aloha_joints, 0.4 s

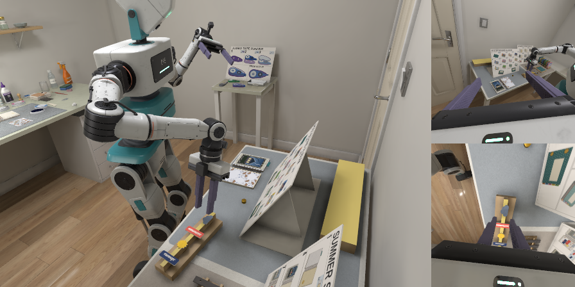R joints 88 64 -108 106 -102 86 -21, 390 -397 104, -12 -25 -96, 90 -43 -1, 37. L joints -21 47 68 129 -55 89 -7, 314 314 416, 55 -76 -35, -66 -65 37, 128. Torso joints 388. Base. Camera 605 -1027 704, -22 85 -49, 97 22 -6
[-0.358, 0.817, 1.189, 2.251, -0.965, 1.548, -0.131, 1.00, 1.537, 1.123, -1.885, 1.854, -1.782, 1.506, -0.359, 0.29, 0.388, 0.000, 0.000, 0.000]

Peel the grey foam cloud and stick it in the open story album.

[-0.359, 0.816, 1.187, 2.251, -0.967, 1.548, -0.132, 1.00, 1.530, 1.104, -1.932, 1.837, -1.802, 1.456, -0.342, 0.29, 0.388, 0.000, 0.000, 0.000]
